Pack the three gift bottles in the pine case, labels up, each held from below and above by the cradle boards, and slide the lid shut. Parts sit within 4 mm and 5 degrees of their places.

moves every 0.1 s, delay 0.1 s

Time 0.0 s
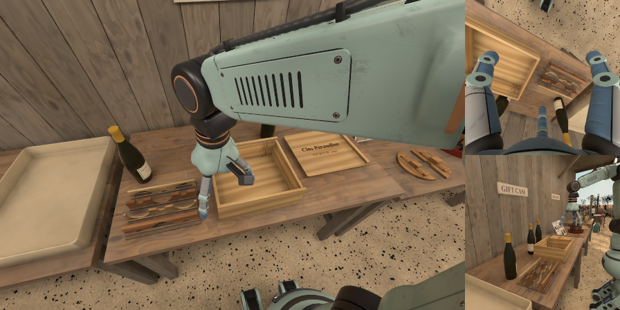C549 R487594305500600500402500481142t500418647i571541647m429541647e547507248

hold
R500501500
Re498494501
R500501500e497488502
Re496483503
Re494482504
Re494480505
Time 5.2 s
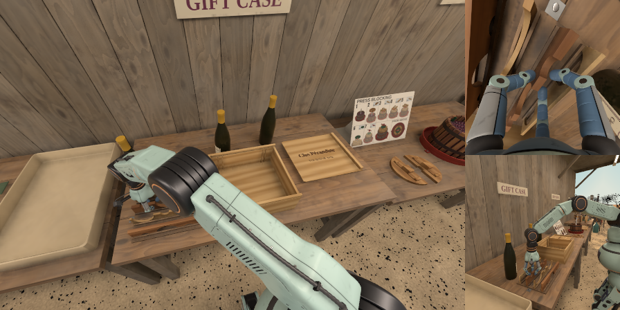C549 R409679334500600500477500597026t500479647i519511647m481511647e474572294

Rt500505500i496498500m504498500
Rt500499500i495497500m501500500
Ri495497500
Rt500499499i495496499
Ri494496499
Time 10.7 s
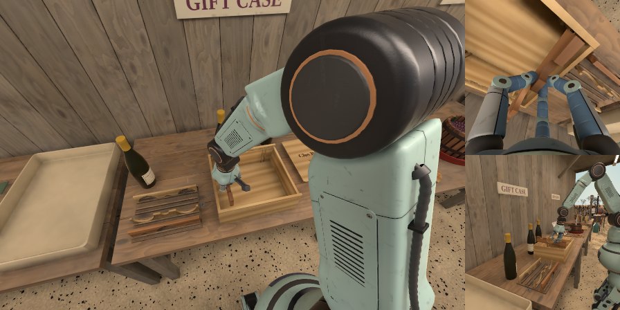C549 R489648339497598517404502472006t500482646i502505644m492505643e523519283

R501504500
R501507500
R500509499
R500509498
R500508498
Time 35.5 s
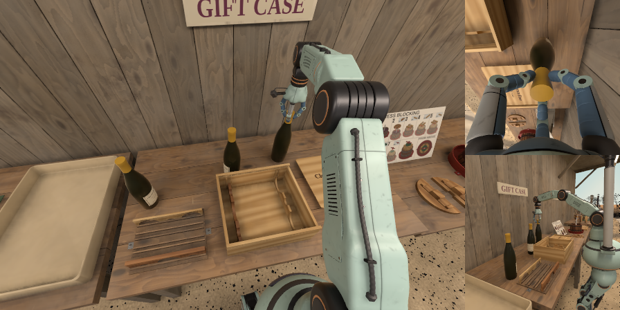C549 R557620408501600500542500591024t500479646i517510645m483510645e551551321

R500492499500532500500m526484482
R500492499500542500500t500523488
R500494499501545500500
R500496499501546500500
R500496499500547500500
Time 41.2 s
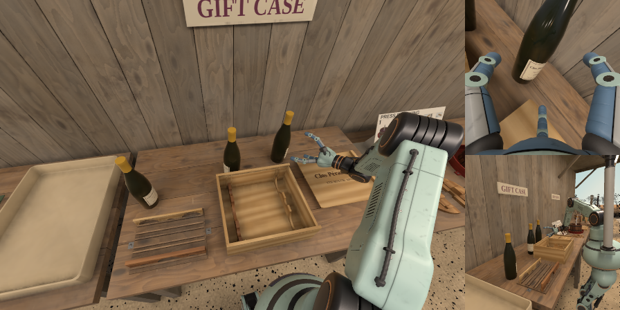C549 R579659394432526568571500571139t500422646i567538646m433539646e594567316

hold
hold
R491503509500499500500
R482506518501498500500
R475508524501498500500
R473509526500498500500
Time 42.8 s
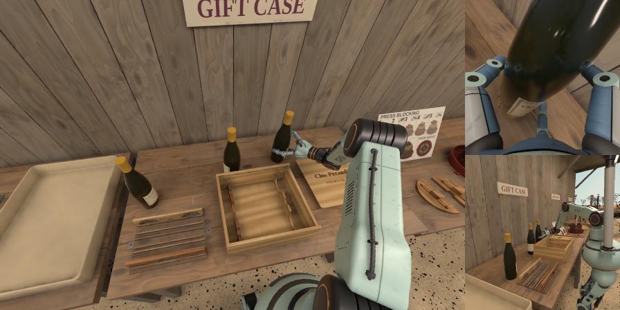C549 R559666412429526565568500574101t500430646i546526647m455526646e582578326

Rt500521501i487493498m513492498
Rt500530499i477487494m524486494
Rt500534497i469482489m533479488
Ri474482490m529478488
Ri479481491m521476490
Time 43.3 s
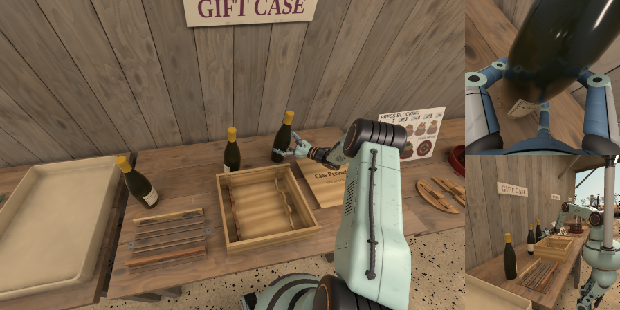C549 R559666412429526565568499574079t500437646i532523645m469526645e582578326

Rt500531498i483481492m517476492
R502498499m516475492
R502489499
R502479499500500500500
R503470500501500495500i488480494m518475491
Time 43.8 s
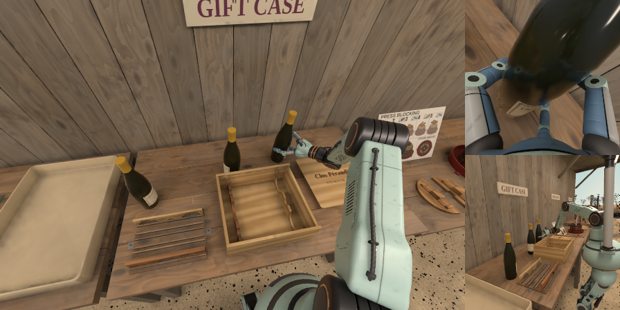C549 R560664411429527566568499573075t500437646i525524644m469523646e582577325

R507465498502500488500i493478495
R513466497503499484500i494477495
R519469497503499482500
R522474496502499482500i494477495m518477491
R525477496502500481500
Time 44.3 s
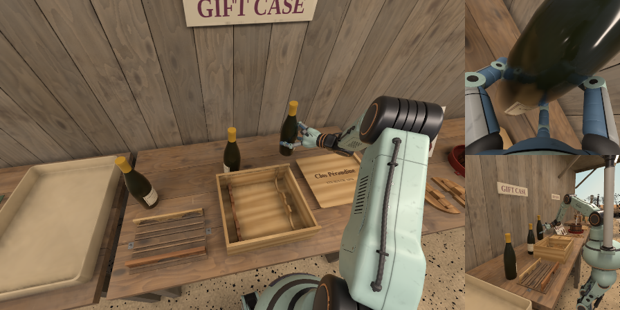C549 R566649411438540567564478573075t500436646i525523645m469522646e580559319

R527480496502500481500i495477494m516477491
R528482496502499482500
R530484495502499482500
R531486494502500482500i495478494m514477491
R531486494502500481500i496478495m513477492
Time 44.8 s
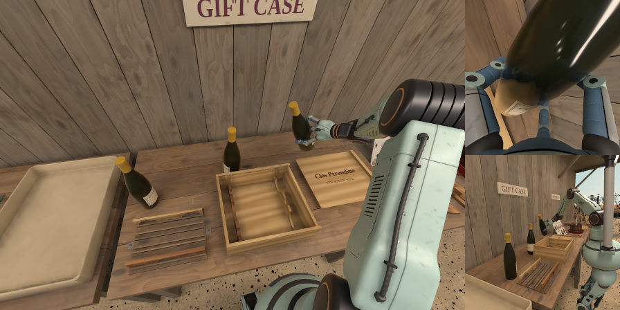C549 R583640409456557569550451572075t500434645i527521645m470522646e579545310

R531487494502500481500
R532489494502500481500
R533490493502500482500i496478494m511477492
R532491493502500482500
R532492493502500482500i497479495m509477493
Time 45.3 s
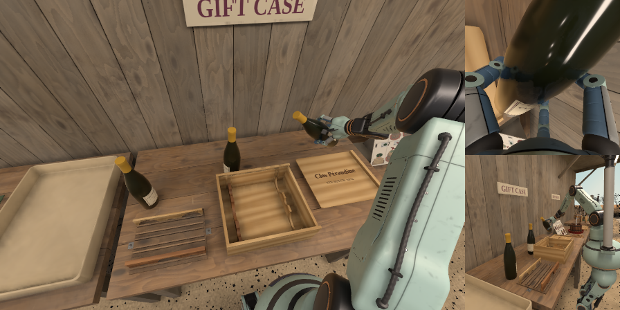C549 R600637407475564572531434569075t500433645i529519645m471521645e580540306

R532493492502500481500
R532493491502500481500i497479495m508476493
R531494491502500481500
R530496490502500482500
R530497489502500482500
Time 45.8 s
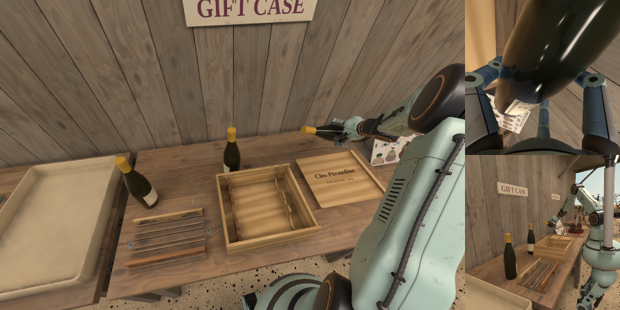C549 R620635403501564576502424564075t500432645i530517646m473520645e581537301

R527498487501500483500
R519501485500500489500i495481494m505477493
R511502484500500496500
R504501489500500499500
hold
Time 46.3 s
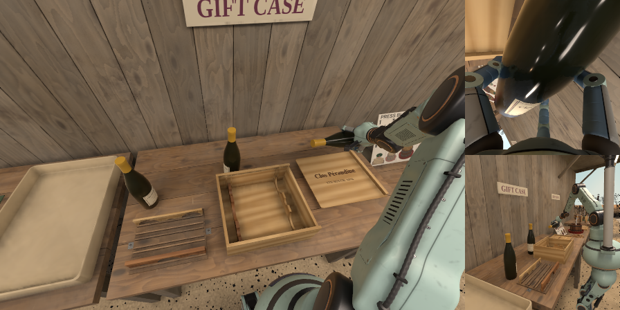C549 R630636398512562578488423563075t500431645i531517646m473520645e583536300

hold
hold
R499497498
R499497497
R498497496498500500500
hold
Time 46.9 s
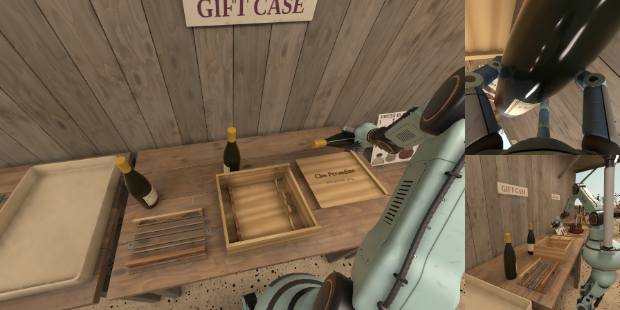C549 R630636397512561578488423563075t500431645i531517646m473520645e583536299

hold
hold
hold
B500502500
B500506500
B500510500
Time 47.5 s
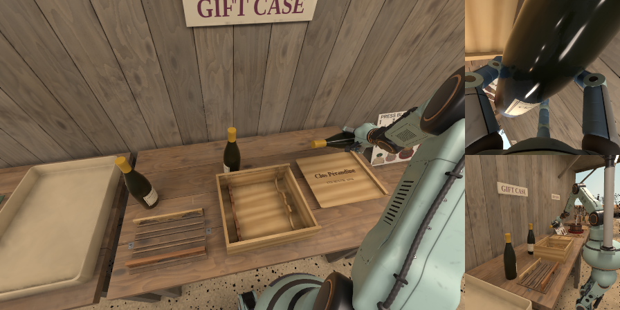C549 R629636397512562577488424563075t500431645i531517646m473520645e583536299

R498496498 B500515500
Ri493481494m504477494 B500519500
B500523500
B500525500
B500529500
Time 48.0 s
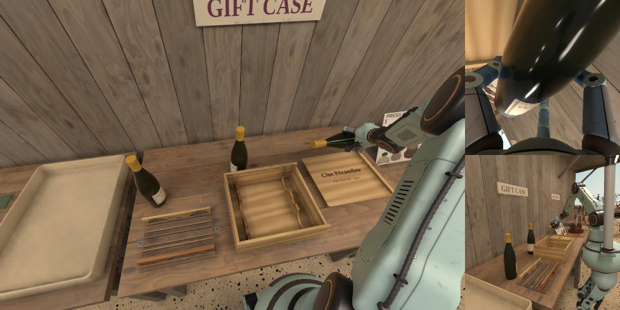C549 R629636397512562577488424563075t500431645i531517646m473520645e583536299

B501531500
R498497498 B501534500
B500536500
B500537500
B500538500
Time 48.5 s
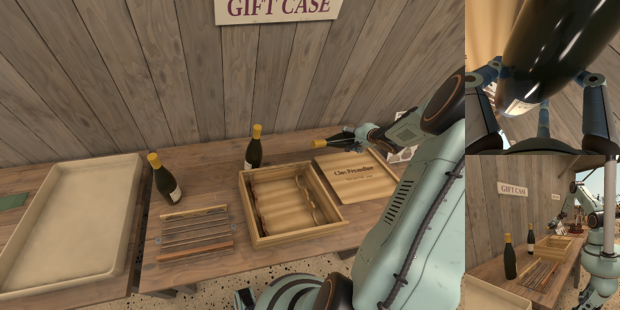C549 R629636397512562577488424563075t500431645i531517646m473520645e583536299

B500538500
B501538500
B501538500
B500537500
B500535500
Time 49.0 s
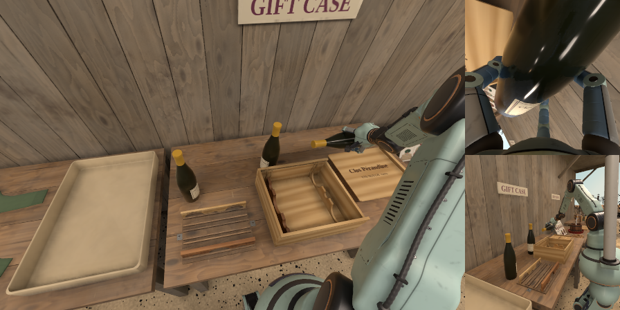C549 R629636397512562577488424563075t500431645i531517646m473520645e585536299

B500533500
B500531500
B501528500
B501524500
B500521500
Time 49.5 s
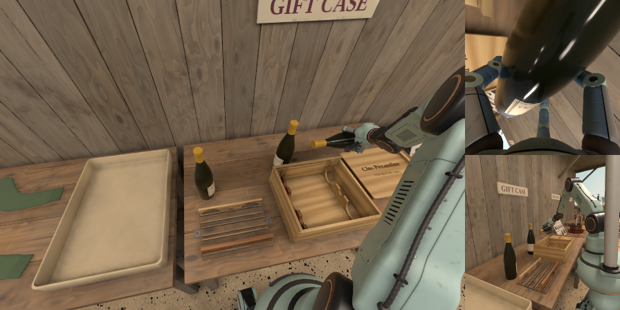C549 R630636397512562577488424563075t500431645i531517646m473520645e585536300

Ri492481493m503477494 B500517500
B500513500
B500509500
hold
hold
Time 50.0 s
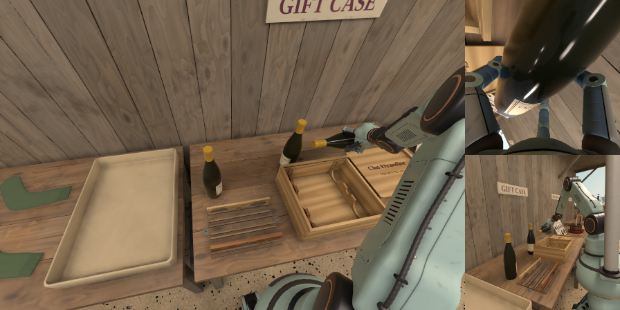C549 R630636397512562577488424563075t500431645i530517646m473520645e584536299

hold
hold
hold
hold
R491498489
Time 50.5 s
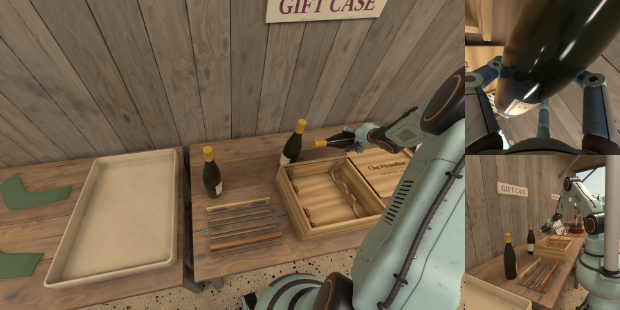C549 R630636397512562577488424563075t500431645i530517645m473520645e583536299

R482499479500500499500
R474499472
R470499469500500499500
R469500469500500499500
R470501468499500499500
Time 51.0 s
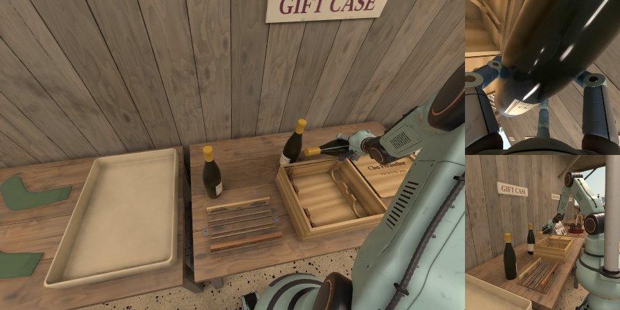C549 R619636385514561578487423562075t500431645i530517645m472520645e578530295

R470501468499500499500
R471502470500500499500
R477509477
R485516485499500500500
R493521493
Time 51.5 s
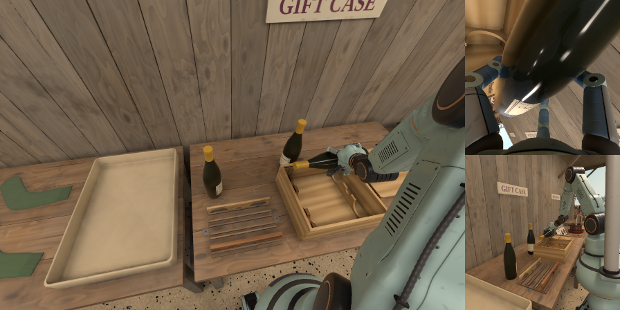C549 R605640371516560579485423562075t500431645i530517645m472520645e572524291

R497524497
R499530499
R500536500
R499538501
R499538501
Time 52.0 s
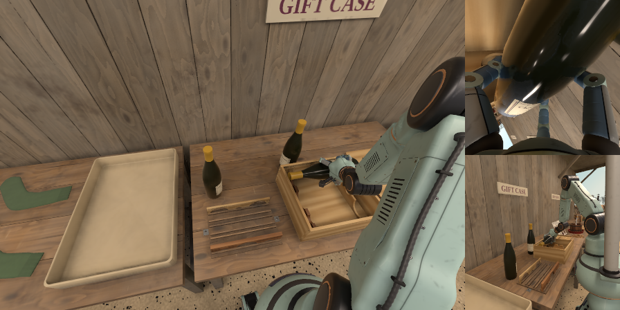C549 R604658370516560578485423562075t500431645i530517645m472520645e578534301

R499532502
R499525502
R499516502
R499512500500500500500t500528502i491489496m505485496
R499506500t500510501i498495499m502495499
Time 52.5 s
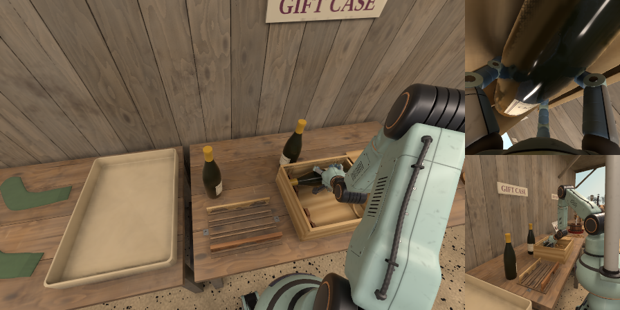C549 R604673372516560579485423562075t500432645i529518645m472520645e583550312

R499505500t500498500i502499500m499500500
R500505499500497503500t500494499i504499500m497499500
R501506497500495506500t500496500i502498500m499498500
R502507496500494507500t500494500i503498500m498498500
R502507496501493507500t500490500i508500500m492501501
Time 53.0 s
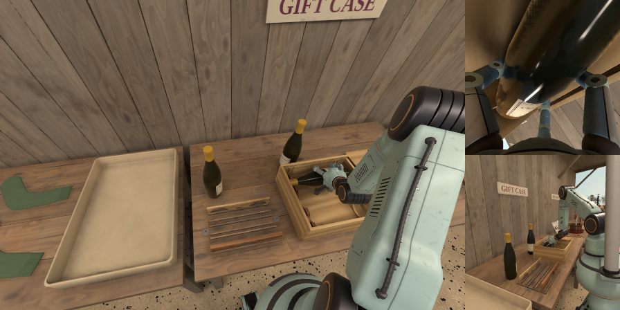C549 R605673372508561579486422561078t500435645i532522646m472525645e587550311

R502507495501493507500t500484499i525510499m471509500
R501508495500494507500t500484500i528510499m467510500
R500508497500496505500t500482499i526509497m471510497
R499508498501498502500t500479497i508503499m490502499
Rt500477495i497499500m503497500
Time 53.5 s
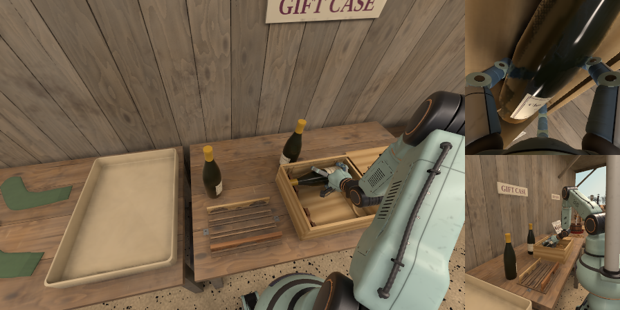C549 R605673370497561579487421560118t500439649i561533645m439536645e592551308

Rt500476494i493498501m507496501
Rt500475494m506497501
R498507498t500475494i497499501
R498501490t500474494
R497494480t500474493
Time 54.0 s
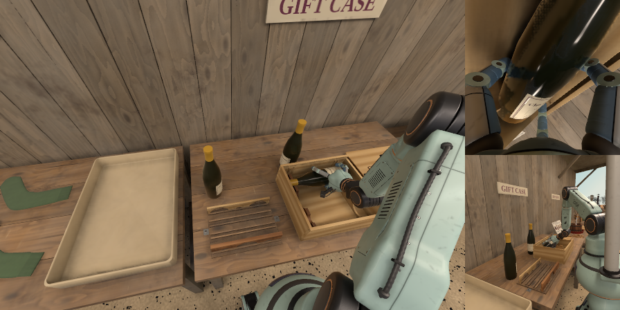C549 R605673370497560580487420559110t500438648i555531646m445531646e592551308

R497483470t500475493
R497472467
R498458479t500501500
R498449491499500500500t500507504i507505500m493504500
R499448497t500506505i513508500m487508500
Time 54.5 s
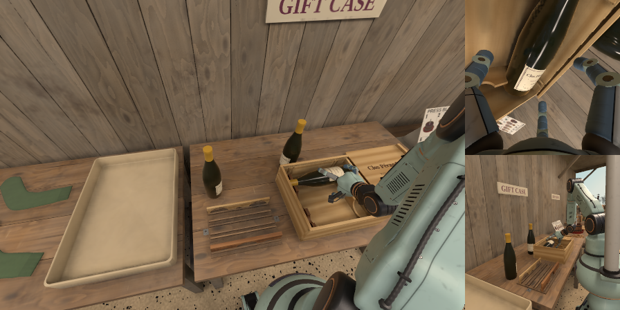C549 R604655358497560580487420559126t500417643i556532647m444532646e587533294

R499454499497502498500
R497472502493506495500t500503502
R493489504489509492500t500503500
R484498508486509492500
R476499510484507493500t500501500
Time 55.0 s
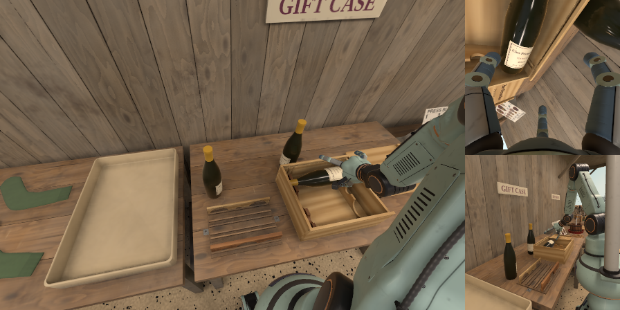C549 R601642359511571570487432572141t500422646i568539647m432539646e569520284

R469501511482505495500
R465503510481504497500
R462505509480502501500
R462506506480502505500
R465506502481501506500
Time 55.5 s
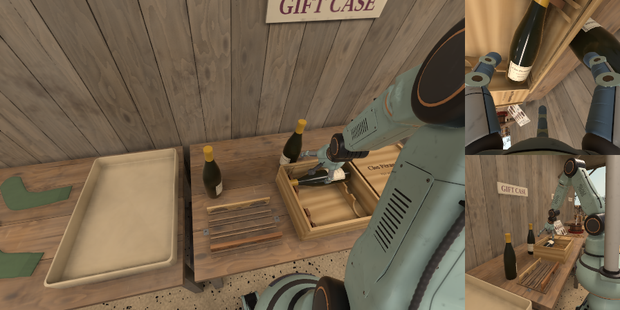C549 R585643363517588544489458590140t500422647i568539647m432539646e558518286

R466506501482500508500
R467505501483500510500
R468504501484499511500
R469502502484498513500
R469500502485497514500
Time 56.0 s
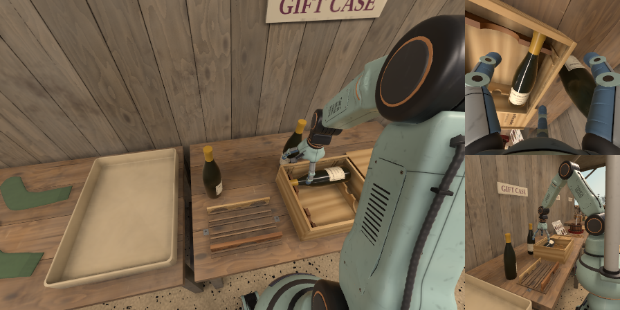C549 R566646362502599513494487599140t500422647i568539647m432539646e553522293

R469499504486496514500
R469498505487495514500
R468498506488494514500
R467498508488493515500
R466498509489493515500
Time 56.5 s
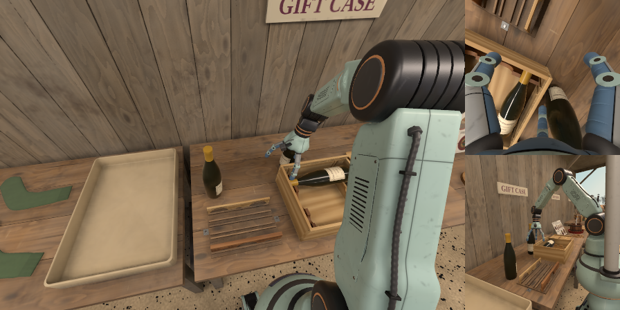C549 R548645364477596487485510598140t500422647i568539647m432539646e553529303

R465498509490493516500
R464499509491492516500
R462501509492491516500
R462504509493491516500
R461506508493491517500
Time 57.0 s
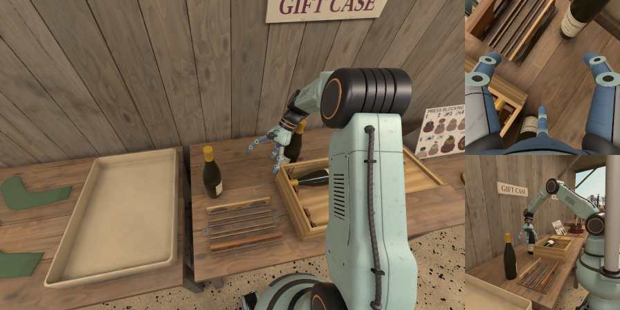C549 R527644368455582465465520592140t500422647i568539647m432539646e551543316

R462508507493492517500
R462509507494493517500
R463512506495494518500
R465515504495494518500
R468517503495496519500
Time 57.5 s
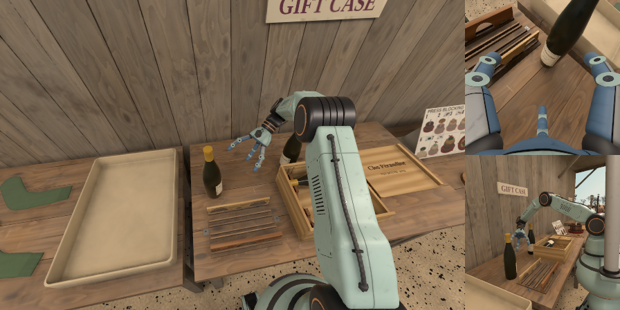C549 R506649371439560449447516583140t500422647i568539647m432539646e546563328

R472518503495498519500
R477519503496500519500
R482520503496502519500
R488516502497502515500
R493511502498502510500
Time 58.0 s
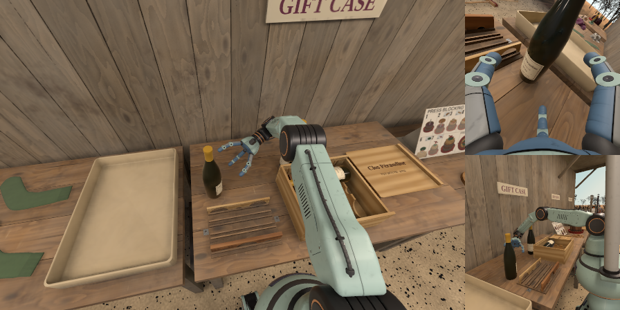C549 R493658372424532443441503581140t500422647i568539647m432539646e543588335

R496506501499502506500
hold
hold
hold
hold
R501500501
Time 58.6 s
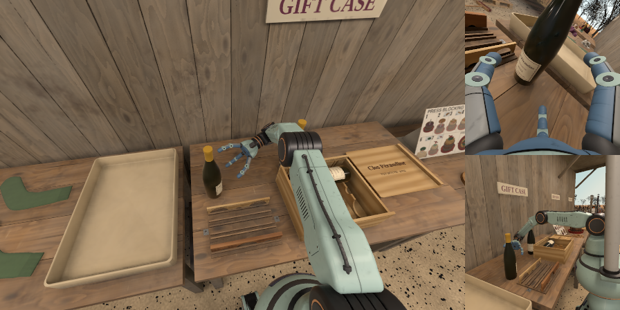C549 R491659373421526444443500582140t500422647i568539647m432539646e543595335

R501501501
R501501501
hold
hold
R490502494500499500500
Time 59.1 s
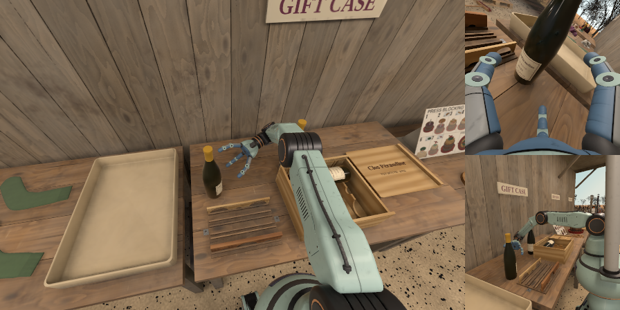C549 R492660373421526444442500582140t500422647i568539647m432539646e544596335

R480505487500498500500
R472507482
R469508480500499500500t500505500i496497500m505497500
R469509479
R471509480t500510500i491495500m509495500
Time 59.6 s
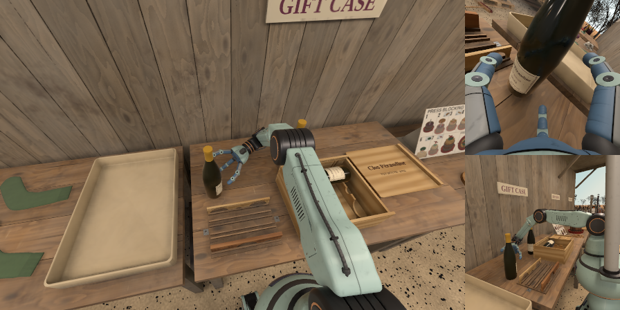C549 R479663365422526443441500580134t500425647i565537647m435538647e537592335

R478507484t500510500i490494500m511494500
R486505489i490494500m511494500
R493502495t500502500i490494500m511494500
R497500500t500492500i490494500m511494500
Ri490494500m511493500
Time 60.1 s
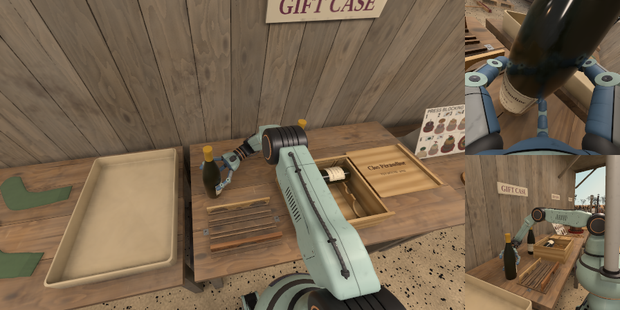C549 R470666359422526443441500580104t500432647i550528647m452528646e531589333

Ri490494500m510493500
Ri491495500m504497500
R500500500i496498500m499500500
R500500500t500506500m501499500
Rt500517501i491495499m510494499
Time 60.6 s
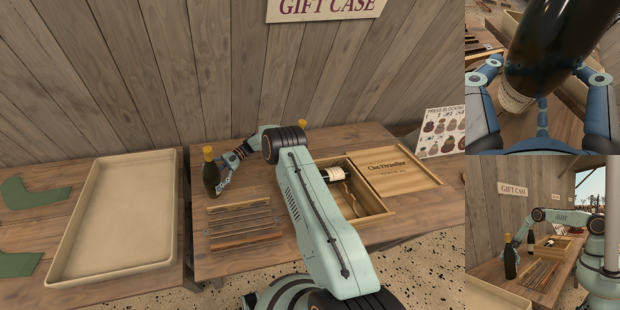C549 R470666359422526443441500580097t500426647i540523647m458525647e531589333

Rt500526500i479488495m522487495
Rt500533498i469482488m533480488
Rt500533498i471480488m530479488
Rt500533498i478479489m521478490
R500498501t500532498i483478490m514478492
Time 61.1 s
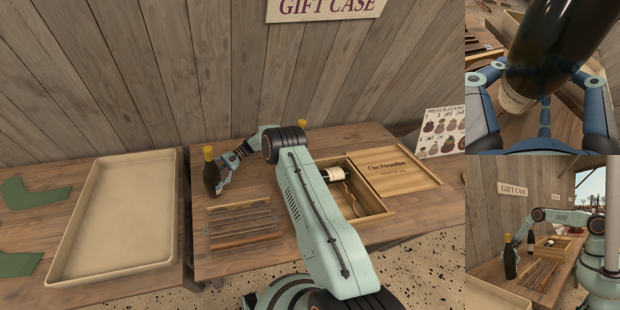C549 R470666359422526443441500581074t500435646i527523645m474524644e531589333

R500490501m513477492
R501479500500499499500i485477491
R506469496500499494500i489477492
R513464491500499488500i493476494
R524461485501498484500t500533499i494475493m515480492
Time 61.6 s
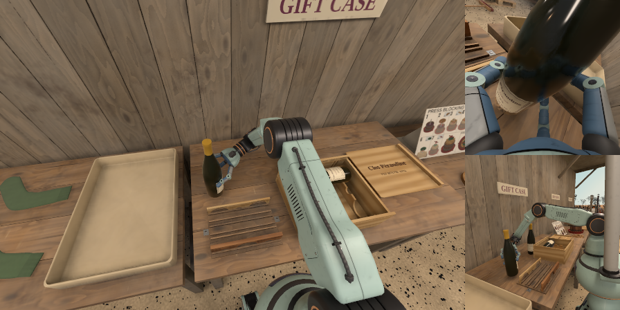C549 R473656357425533442440504580073t500433646i522523644m471521645e531575330

R533461479501497482500
R539465475500497481500i495474493m514479493
R541470473500497481500
R542474473500497482500i496473493m512479493
R544477472500497483500
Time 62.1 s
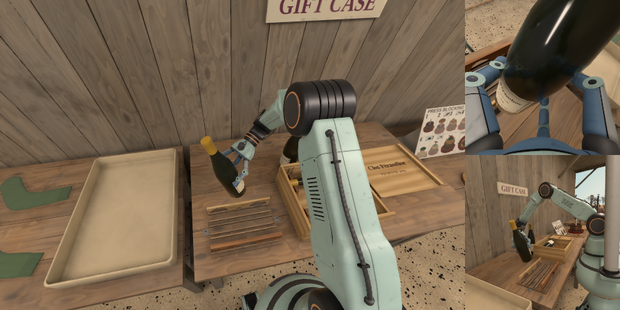C549 R493640344442557441441522578073t500433646i523522645m472521645e537546317

R546480471499497483500i497472493m511479493
R546482472499497483500
R546485472500498483500i498471493
R547487472500498483500m510478493
R548490472500497483500
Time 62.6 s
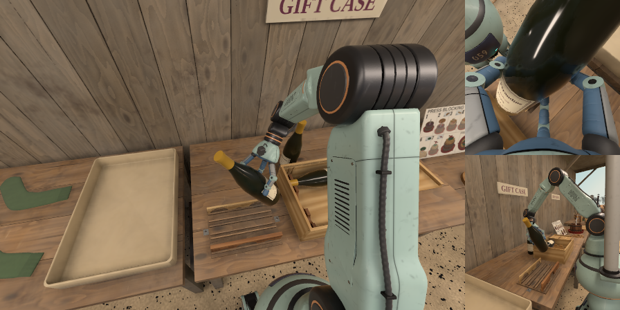C549 R515633330461571441447536577074t500433646i525522645m472521645e542531305

R547492473500497483500i497472492m508477493
R547494473499497483500
R548496473499497483500
R549499474500498483500i497473493m507476493
R549501475500498482500
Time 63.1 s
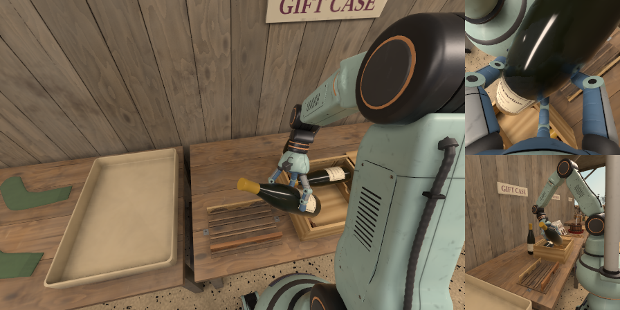C549 R541632316486580441456549576074t500433646i525522645m472521645e547521292

R549504476500497482500
R550506477500497482500
R549508480500498482500
R548510483500498481500
R546513489499497480500
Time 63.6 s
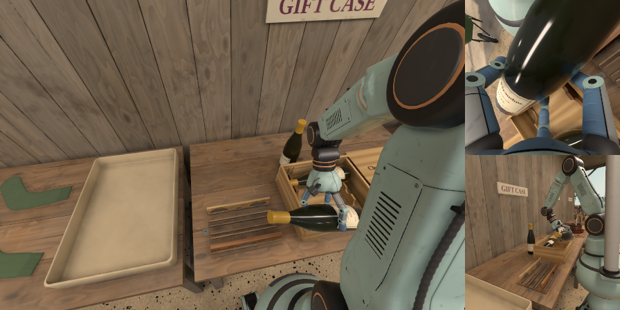C549 R568636303513581443471558576074t500433646i525522645m472521645e550517286

R543514494500497480500
R531511501500498485500
R520507505500498489500
R510502505
R503499503499499497500
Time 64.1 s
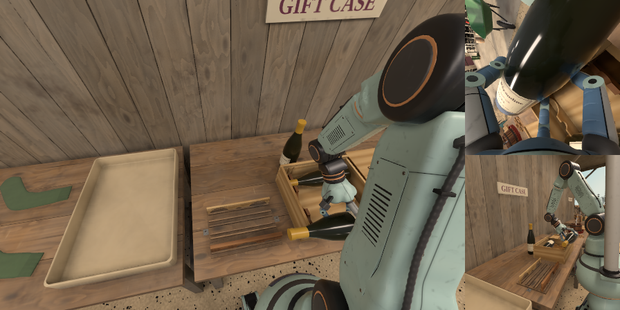C549 R586643302536575445484563576074t500433646i526522646m473521645e553521292

R500497501
hold
hold
hold
R507498510
R516499520498500500500
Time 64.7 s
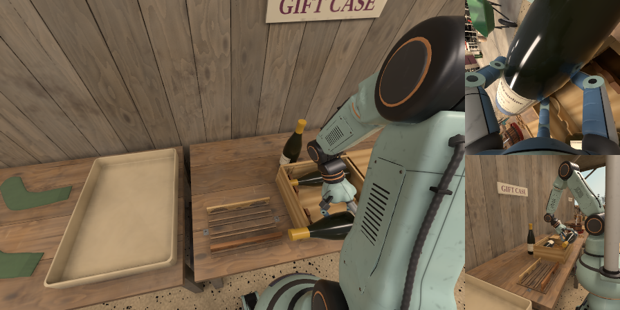C549 R587643302538574445485564576074t500433646i526522646m473521645e553522293

R524500528498499500500
R527500531498499500500
R527499532498499500500
R527500532498498500500
R527500531
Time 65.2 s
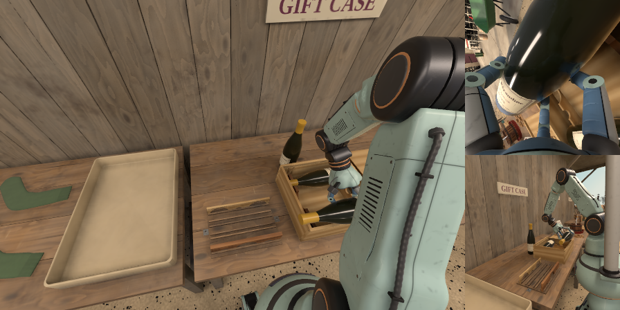C549 R599644316538573443484566574074t500433646i526522646m473521645e560529301

R526502531499499500500
R520508524498499500500
R513515516
R506520508
R501523503
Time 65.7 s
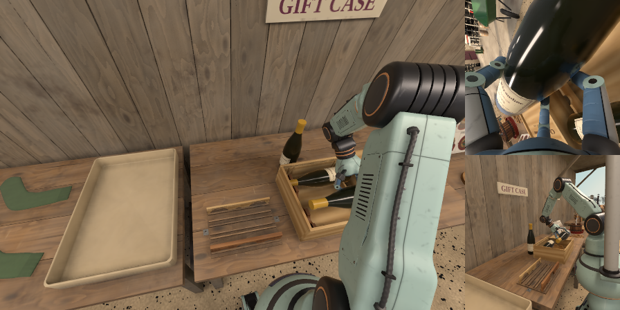C549 R611649330539572442483567572074t500433646i526522646m473521645e566540311

R499529500
R499535499i495473492m505475493
R499538498
R499538498
R500533496
